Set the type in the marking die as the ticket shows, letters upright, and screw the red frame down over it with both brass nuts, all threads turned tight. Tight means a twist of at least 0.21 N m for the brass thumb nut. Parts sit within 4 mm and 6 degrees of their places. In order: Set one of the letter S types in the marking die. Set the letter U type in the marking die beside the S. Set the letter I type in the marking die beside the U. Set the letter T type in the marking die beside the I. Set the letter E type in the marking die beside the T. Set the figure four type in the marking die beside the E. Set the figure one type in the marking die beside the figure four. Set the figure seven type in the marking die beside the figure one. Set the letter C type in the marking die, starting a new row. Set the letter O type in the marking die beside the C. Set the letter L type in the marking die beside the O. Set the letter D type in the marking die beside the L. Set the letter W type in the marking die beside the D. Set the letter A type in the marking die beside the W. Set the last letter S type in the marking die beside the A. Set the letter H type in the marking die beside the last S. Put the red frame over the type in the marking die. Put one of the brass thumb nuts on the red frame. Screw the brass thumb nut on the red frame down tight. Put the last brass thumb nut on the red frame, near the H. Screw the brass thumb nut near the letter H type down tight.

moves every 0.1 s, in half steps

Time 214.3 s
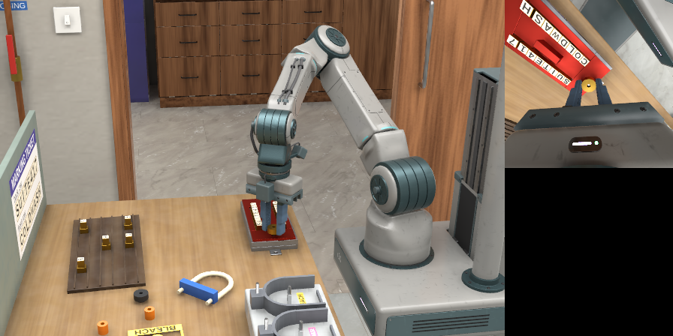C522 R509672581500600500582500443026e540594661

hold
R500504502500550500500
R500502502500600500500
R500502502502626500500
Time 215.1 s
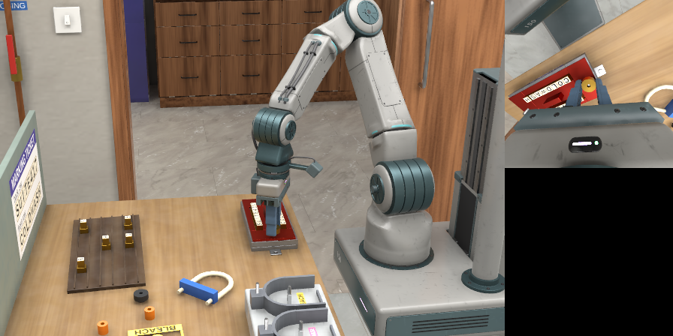C522 R509672581500600499464500407026e555573644

R500500500502626500500
R500500500502626500500
R500500500502626502500
R500500500502626502500
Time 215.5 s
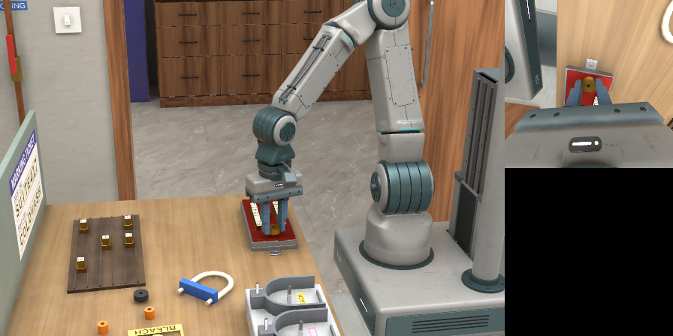C522 R509672581500600500404500470026e565562625

R500500500502626500500e530472413
R498500500502626500500
R498500500502626500500
R498500500502626502500
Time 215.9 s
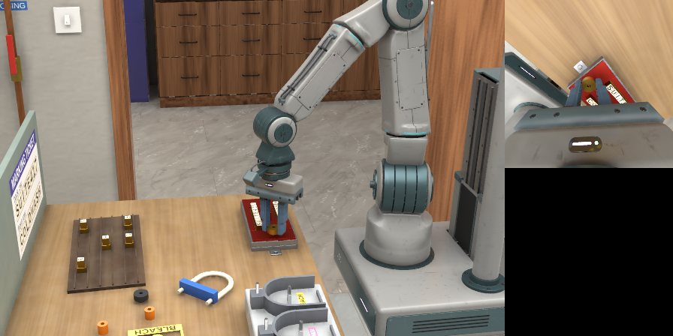C522 R509672581500600500417500556026e571558609

R498500500500626502500
R498500500500626502500
R496500500500626502500
R496500500500626502500
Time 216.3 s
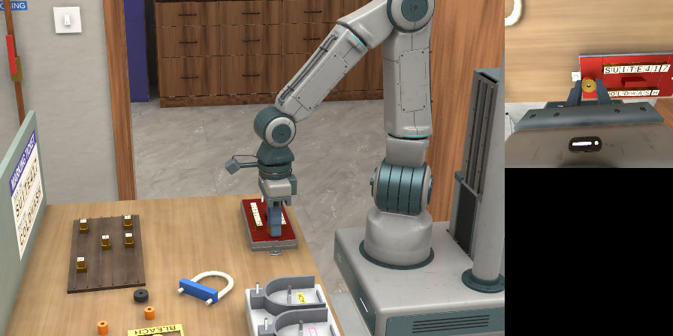C522 R509672581501600500492500600026e572557603

R496500500502626502500
R496502500502626502500
R496502502502626502500
R498502502502626502500
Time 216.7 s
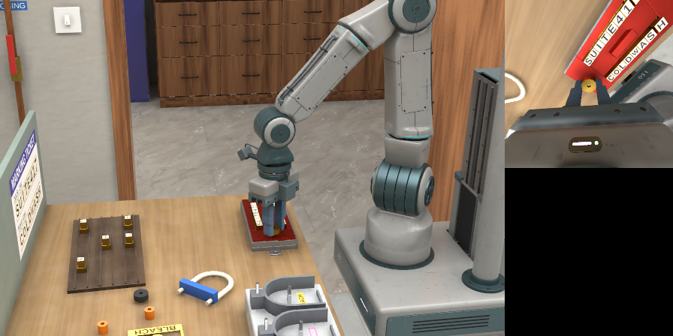C522 R509672581501600500565500576026e573557600

R498502502502626502500
R498502502502624502500
R498502502502624502500
R498502502502626502500
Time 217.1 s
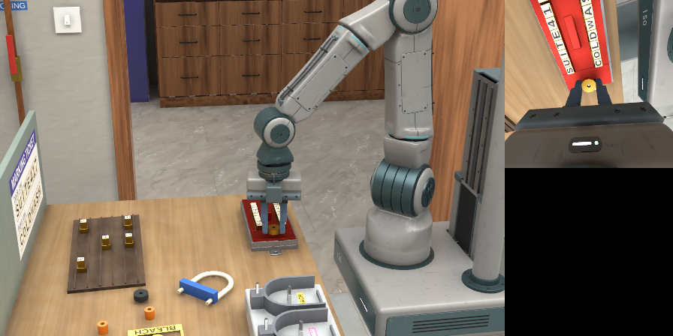C522 R509672581500600500600500497026e573557599

R498502502502618502500
R500502502502576502500
R500502502500530502500
hold
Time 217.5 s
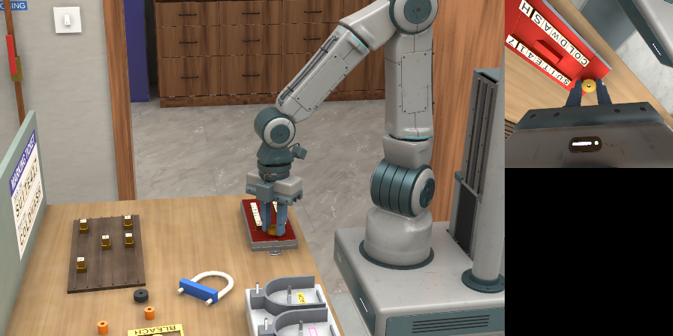C522 R509672581500600500582500443026e573557598

hold
R500502502500500500510
hold
hold
